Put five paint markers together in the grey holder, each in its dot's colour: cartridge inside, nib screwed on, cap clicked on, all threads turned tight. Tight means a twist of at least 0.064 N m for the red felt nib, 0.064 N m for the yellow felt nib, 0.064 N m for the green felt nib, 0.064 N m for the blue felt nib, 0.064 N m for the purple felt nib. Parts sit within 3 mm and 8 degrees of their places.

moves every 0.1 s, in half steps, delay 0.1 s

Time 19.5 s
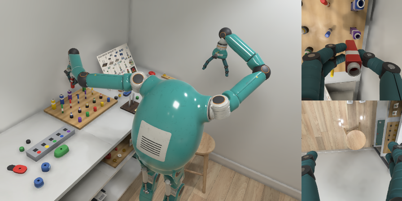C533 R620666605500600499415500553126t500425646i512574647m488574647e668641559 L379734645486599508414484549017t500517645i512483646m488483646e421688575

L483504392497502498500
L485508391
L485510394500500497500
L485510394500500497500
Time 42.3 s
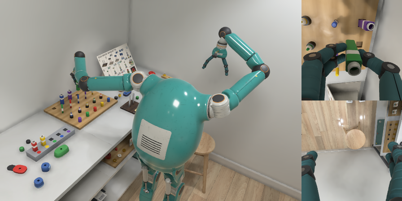C533 R620666608500600499415500553126t500425646i512574647m488574647e668642563 L388741649487599508414485548016t500517645i512483647m488484647e423695577

L488498396498500496500
L488500393
L488502393
L487504395498502499500e520506417
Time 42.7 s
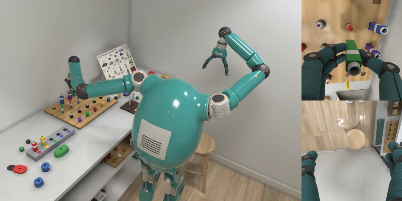C533 R620666608500600499415500553126t500425646i512574647m488574647e668642563 L386740626488599507414486548016t500517645i512483647m488484647e425696556

L487504395498502496500e524506422
L488506396e527504424
L488508393e531500425
L488508393498500499500e534498432
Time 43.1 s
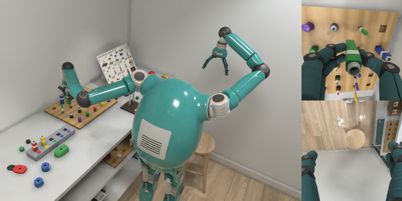C533 R620666608500600500415500553126t500425646i512574647m488574647e668642562 L383741602490599507414488549016t500517645i512483647m488484647e431697539

L488508396497500498500e534498438
L487508398e535502443
L487510395500500497500e539520451
L487512395e538520459
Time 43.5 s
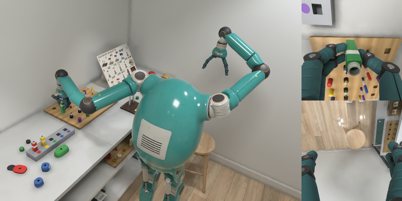C533 R620666608500600500415500553126t500425646i512574647m488574647e668642562 L381743579491599506414490549016t500517645i512483647m488484647e439699526

L488514396498500499500e537506460
L488514396e534496461
L488516396498502499500e532500467
L487518398e527516478
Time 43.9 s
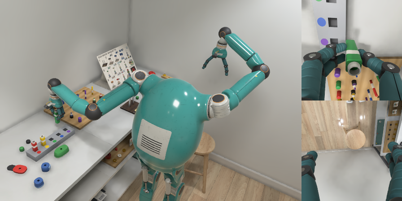C533 R620666608500600500415500553126t500425646i512574647m488574647e668642563 L378746556493600505414491550016t500517645i512483647m488484647e447700518

L488522403498500499500e524518486
L490528413e518510487
L493530435
L494528462
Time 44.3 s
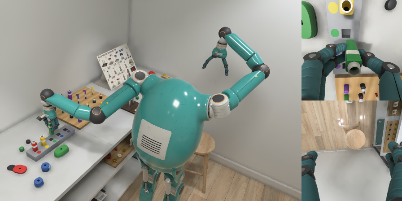C533 R620666608500600500415500553126t500425646i512574647m488574647e668642562 L376752537493600505414492550016t500517645i512483647m488484647e451703515

L498516483
L500506497
hold
hold
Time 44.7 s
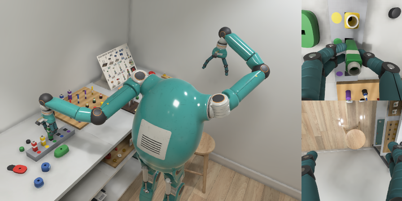C533 R620666608500600499415500553126t500425646i512574647m488574647e668642562 L376754535493600504414492550016t500517645i512483647m488484647e452703515

L503504500499496502500
L503510500499494502500
L503510500
L502508501500498500500
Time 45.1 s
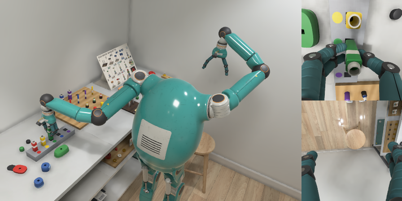C533 R620666608500600500415500553126t500425646i512574647m488574647e668642562 L376756535492600504413492548016t500517645i512483647m488484647e453704514

L500512500
L500514500
L500518500
L500520500
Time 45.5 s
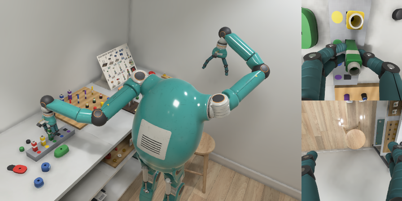C533 R620666608500600500415500553126t500425646i512574647m488574647e668642562 L376759535492600504412492548016t500517645i512483647m488484647e453705515

L500522500
L500520500
L500514500
L500508500
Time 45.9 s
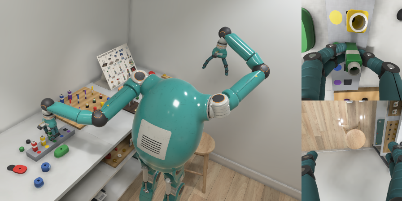C533 R620666608500600500415500553126t500425646i512574647m488574647e668642562 L376763535492600504412492548016t500517645i512483647m488484647e453707515

L500504500
L500502500
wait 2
Lt500495498i500505498m500505498
L500498500t500500501i500501500m500501500
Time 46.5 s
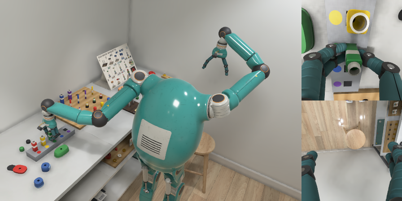C533 R620666608500600500415500553126t500425646i512574647m488574647e668642562 L376764535492600504412492548016t500517645i512483647m488484647e453707516

Lt500502500i500498500m500498500
L500496500t500502500i500497500m500497500
L500488500t500503499i500496500m500496500
L500476500t500507500i500493500m500492500
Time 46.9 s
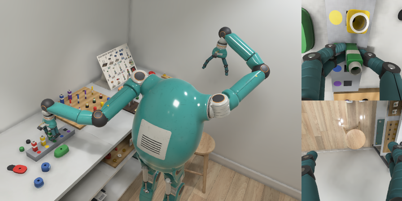C533 R620666608500600500415500553126t500425646i512574647m488574647e668642562 L376763535492600504412492548021t500520646i512481647m488481647e453707515

L500456500t500506500m500494500e498486496
L499436502
L499414507
L500400513
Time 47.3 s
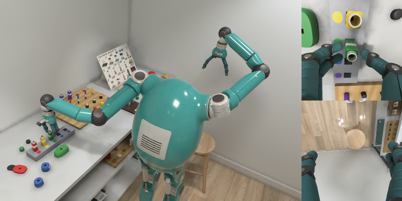C533 R620666608500600499415500553126t500425646i512574647m488574647e668642563 L376752535492600504412492547033t500526646i512475647m488475647e452701514

L497406523502502501500e482458501
L497426536
L495458552
L492486565
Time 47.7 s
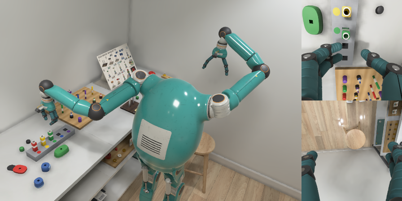C533 R620666608500600500415500553126t500425646i512574647m488574647e668642563 L376733541491600504413490548034t500526646i512475647m488475647e448693515

L488500585
L486504601e460510547
L487506610e458514556
L487506610502500501500
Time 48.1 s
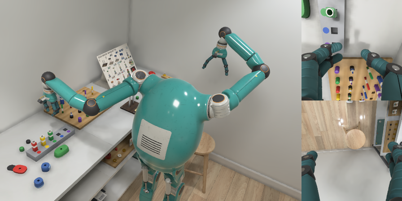C533 R620666608500600500415500553126t500425646i512574647m488574647e668642562 L373733561492600504413490548034t500526646i512475647m488475647e439695525

L487506607
L488506608502502501500
L487506610e463504573
L487506610e465504579
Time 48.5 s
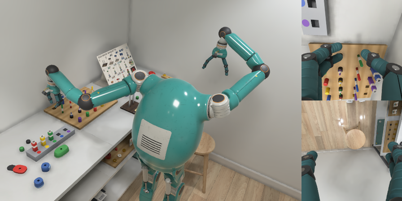C533 R620666608500600500415500553126t500425646i512574647m488574647e668642563 L370734585491599505413490549034t500526646i512475647m488475647e430695540

L487506610500500503500e468500582
L487504610e472496583
L488504608e476492588
L487504607e482490593
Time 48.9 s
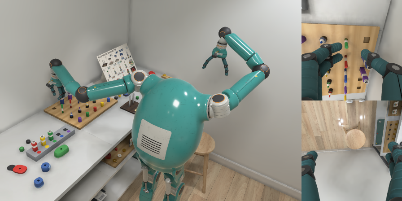C533 R620666608500600500415500553126t500425646i512574647m488574647e668641562 L367736610490599505413489549034t500526646i512475647m488475647e424694559

L487506602502502501500
L489512591
L491532569
L493552548
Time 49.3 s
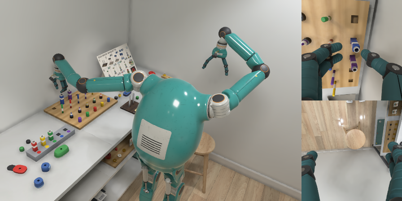C533 R620666608500600500415500553126t500425646i512574647m488574647e668642562 L364738631490599506414489550034t500526646i512475647m488475647e422692578

L497556526
L500546510
L499526502
hold
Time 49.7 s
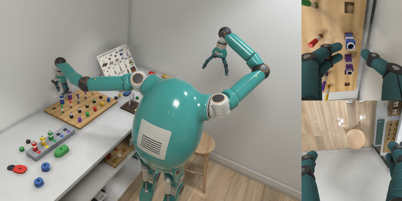C533 R620666608500600500415500553126t500425646i512574647m488574647e668642562 L363749636490599506414488550034t500526646i512475647m488475647e423696582

hold
hold
L500518497
L499536494
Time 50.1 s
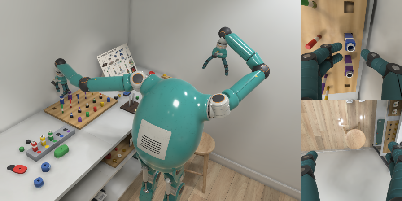C533 R620666608500600500415500553126t500425646i512574647m488574647e668642562 L363751636490599506414488550034t500526646i512475647m488475647e423697581

L498550496e509532505
L500556500e509532507
L500550500e509524505
L500536500
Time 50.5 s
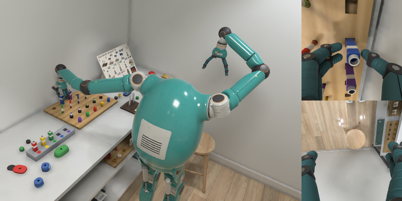C533 R620666608500600499415500553126t500425646i512574647m488574647e668642563 L363762635490599506414488550034t500526646i512475647m488475647e425703583

L500518500
hold
hold
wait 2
L500502500500498500500t500494500i500506500m500507500
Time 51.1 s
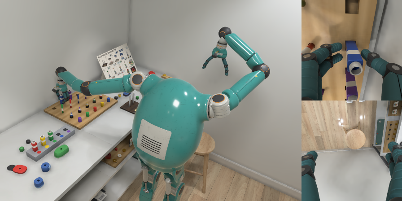C533 R620666608500600499415500553126t500425646i512574647m488574647e668642562 L363764635490599506414488550034t500526646i512475647m488475647e425704583

L502502501500496500500
Lt500494500i500506500
Lt500494500i500506500m500507500
Lt500494500i500506500m500507500
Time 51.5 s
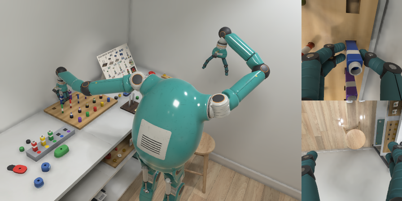C533 R620666608500600500415500553126t500425646i512574647m488574647e668642562 L363765635490599506413488548021t500519646i512481647m488482647e425704583

L500498500t500497500i500506500
L500486500t500497499i500502499m500504499
L500470500t500492497i500505498m500506497
L500452497t500488495i500507497m500509496
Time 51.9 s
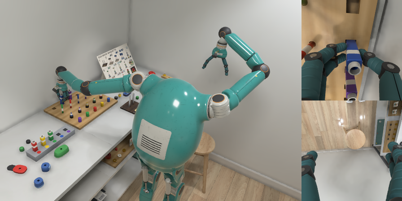C533 R620666608500600499415500553126t500425646i512574647m488574647e668642563 L363761635490599506413488548018t500519646i512483647m488484648e425702582

L503438487t500487495i500508497m500510496
L507428465t500487495i500509497m500510496
L512428440498500499500e493478435
L517440421500502497500e499488420
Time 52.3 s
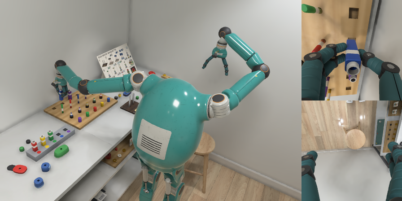C533 R620666608500600499415500553126t500425646i512574647m488574647e668642563 L365746628489599505413488548016t500517646i512483647m488484647e423697572

L521460407500502497500e505494410
L523478398498500496500e515502407
L521490397498500496500e521506412
L522500395e526508413
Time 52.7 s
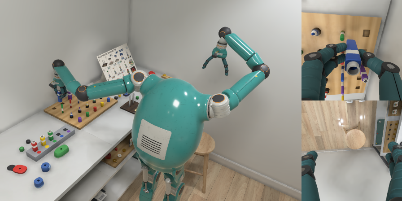C533 R620666608500600499415500553126t500425646i512574647m488574647e668642563 L370740606491599505413490549016t500517646i512483647m488484647e426697552

L524506396498502496500e532508415
L522510395e537508422
L521512397498500496500e540508427
L523516398498500496500e543508430
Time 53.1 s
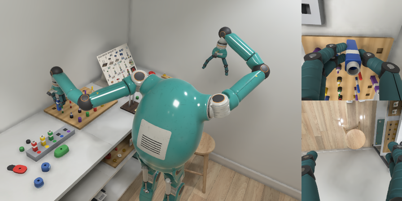C533 R620666608500600499415500553126t500425646i512574647m488574647e668642563 L375742583493600504413492549016t500517646i512483647m488484647e434699534

L523518398e545508434
L521520397500502497500e549506439
L521524399498502496500e551506446
L522530405e549510452
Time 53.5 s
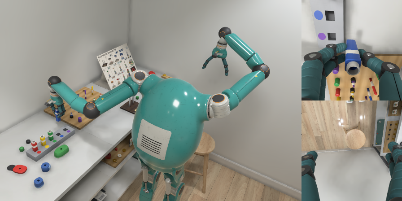C533 R620666608500600499415500553126t500425646i512574647m488574647e668642563 L380746561495600503414494550016t500517646i512483647m488484647e445701520

L519536415
L512538440
L506534467498500499500
L503520487
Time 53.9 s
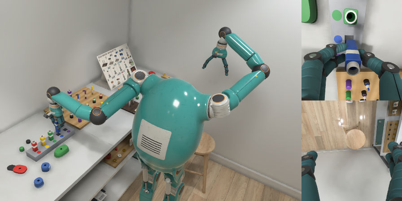C533 R620666608500600499415500553126t500425646i512574647m488574647e668642562 L383754547496600503414495550016t500517646i512483647m488484647e452703514

L501506498
hold
L500500500
hold
L500504503499496502500
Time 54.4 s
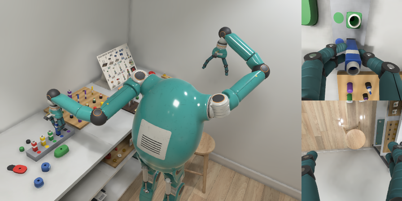C533 R620666608500600500415500553126t500425646i512574647m488574647e668642562 L383755547497600503414496550016t500517646i512483647m488484647e453703514

L500506503500492503500
L502508501500494503500
L500508500
L499510502
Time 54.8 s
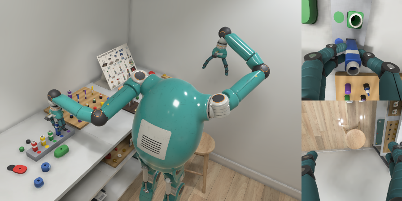C533 R620666608500600500415500553126t500425646i512574647m488574647e668642562 L384756547495600502412494547016t500517646i512483647m488484647e453705514

L499512502
L500518500
L501522498
L500522500
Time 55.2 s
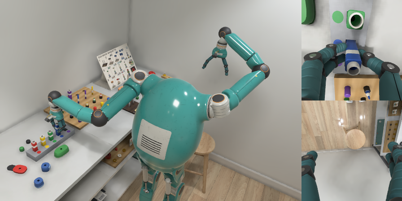C533 R620666608500600500415500553126t500425646i512574647m488574647e668642562 L384760547495600502412494547016t500517646i512483647m488484647e454706514

L500518500
L500514500
L500510500
hold
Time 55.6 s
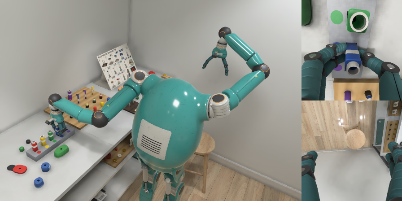C533 R620666608500600500415500553126t500425646i512574647m488574647e668642562 L384763547495600502412494547016t500517646i512483647m488484647e454708515

hold
L500500500t500491497i500507498m500507498
Lt500497499i500503499m500503499
L500498500t500501500i500499500m500499500
Lt500502500i500498500m500498500
L500490500t500503500i500496500m500497500e498502503
L500476500t500504500i500496500m500496500
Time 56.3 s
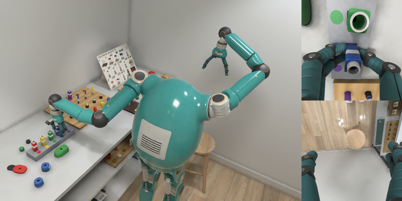C533 R620666608500600500415500553126t500425646i512574647m488574647e668642562 L384763547495600502412494547021t500520646i512481647m488482647e454708515

L499456502t500507500i500493500m500492500
L499436502m500494499
L501414506i500497499
L500402513e482454496
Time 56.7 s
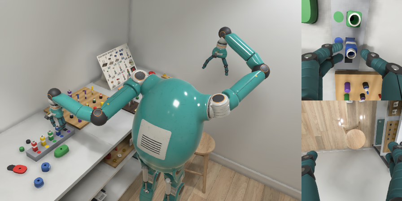C533 R620666608500600500415500553126t500425646i512574647m488574647e668642562 L383749548494600502412494547034t500526646i512475647m488476647e452701513

L498408524e478460505
L497426536502500501500
L495456552
L493486566500502500500
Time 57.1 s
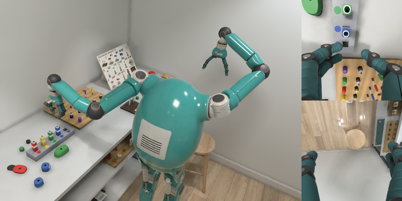C533 R620666608500600499415500553126t500425646i512574647m488574647e668642563 L383733556493600503412493547034t500527646i512475646m488475646e447693516

L492504583500502500500
L490510599e458512553
L489510607502500501500e456514562
L490508609e456510565
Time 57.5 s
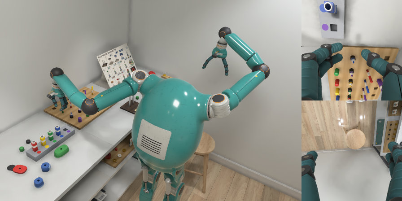C533 R620666608500600499415500553126t500425646i512574647m488574647e668642563 L380734576493600503412493548034t500527646i512475646m488475646e438695527

L490508609500502503500e458508569
L489508607502502504500
L491508608
L491508608
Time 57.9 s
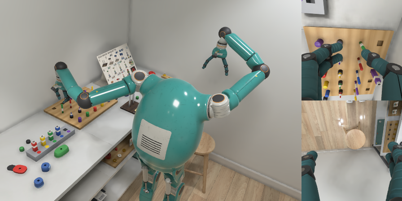C533 R620666608500600499415500553126t500425646i512574647m488574647e668642563 L378736600492600504413491548034t500527646i512475646m488475646e429696543

L491508608502500501500
L490508609503502502500e477502589
L490508609e482502593
L491508608e488496595
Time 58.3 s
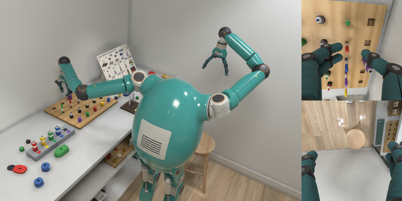C533 R620666608500600500415500553126t500425646i512574647m488574647e668642563 L375738628491599505413490549034t500527646i512475646m488475646e423695563

L489508607500500503500e492490601
L490510602
L493520589503500502500
L493534566
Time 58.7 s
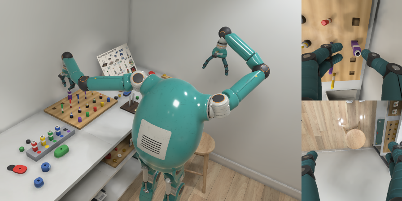C533 R620666608500600500415500553126t500425646i512574647m488574647e668642562 L373741647490599506414489549034t500527646i512475646m488475646e423693584

L494542539
L498540519
L501524506
L500508500
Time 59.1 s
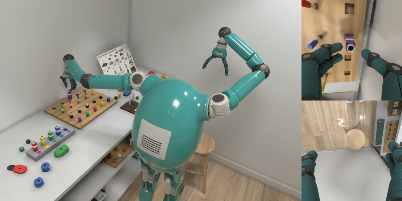C533 R620666608500600500415500553126t500425646i512574647m488574647e668642563 L373749652490599506414488549034t500527646i512475646m488475646e424696590

hold
hold
L500518500
L500538500
L500552500
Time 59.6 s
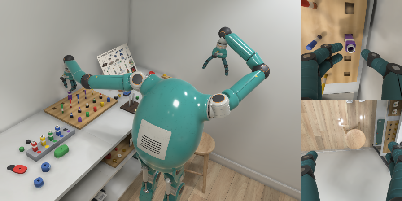C533 R620666608500600500415500553126t500425646i512574647m488574647e668642563 L373752652490599506414488549034t500527646i512475646m488475646e425697590

L500558500
L498552499
L500536500e507524508
L500518500
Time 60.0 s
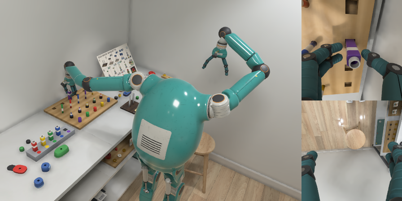C533 R620666608500600500415500553126t500425646i512574647m488574647e668642563 L373763652490599506414488549034t500527646i512475646m488475646e426703592

hold
hold
hold
L502500501500498500500t500494499i500504500m500505500
L502502501
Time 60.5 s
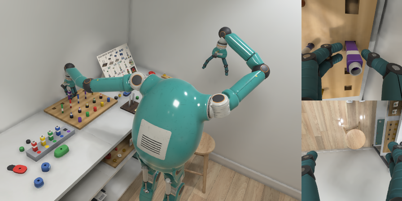C533 R620666608500600500415500553126t500425646i512574647m488574647e668642563 L373765652490599506414488549034t500527646i512475646m488475646e427703592

L502502501i500504500
Lt500495500i500504500m500505500
Li500504500m500505500
L500498500t500496500i500504500m500505500
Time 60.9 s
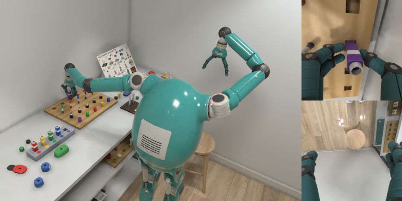C533 R620666608500600499415500553126t500425646i512574647m488574647e668642563 L373765652490599506413488548022t500520645i512480646m488481646e427704592

L500486500t500495500i500504500m500505500
L500472500t500501500i500504500m500499500
L501456496t500497499i500502500m500503499
L502444488t500493497i500504498m500506497
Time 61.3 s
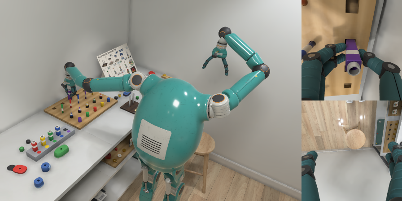C533 R620666608500600499415500553126t500425646i512574647m488574647e668642563 L373761652490599506413488548019t500519646i512483647m488482647e426701590

L505432471t500489496i500505497m500508497
L510428449498500499500t500492497i500505498m500506498
L513440426t500492497i500506498m500506498e489490427
L516456413500500497500t500491497i500507498m500507498e496500415
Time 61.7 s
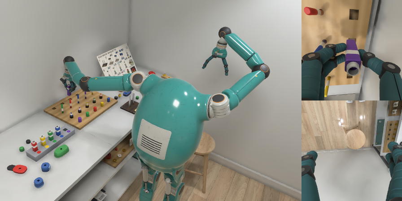C533 R620666608500600499415500553126t500425646i512574647m488574647e668642563 L375746644490599506413488548017t500517645i512483646m488484646e423696578

L516474406498500496500t500490497i500508498m500508498
L517486401t500490496
L517494398498502496500
L517500398i500508497m500509497
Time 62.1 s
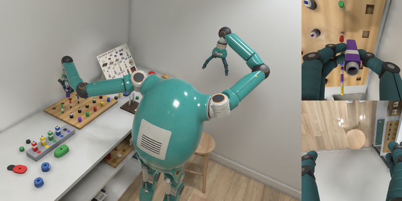C533 R620666608500600499415500553126t500425646i512574647m488574647e668642563 L378740623491599505413490548016t500517645i512483646m488484647e425697557

L517506401
L517510401498500496500e534516419
L518512400
L517514401498502496500
